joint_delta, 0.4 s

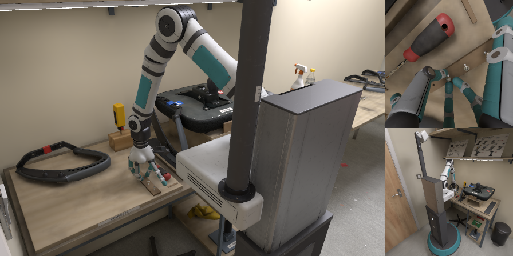R joints -22 46 115 0 19 -68, 480 169 43, 0 0 -100, 0 100 0, 17, tips 0 -16 147, 113 -37 129, 9 14 147, -10 14 146, -111 -36 131. Torso joints 738. Base. Camera -438 608 791, 71 -53 -46, -59 -81 2

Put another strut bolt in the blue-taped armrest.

R500500500500500500489t500505499i499500501m498496499r502497500l499500499 B500500500
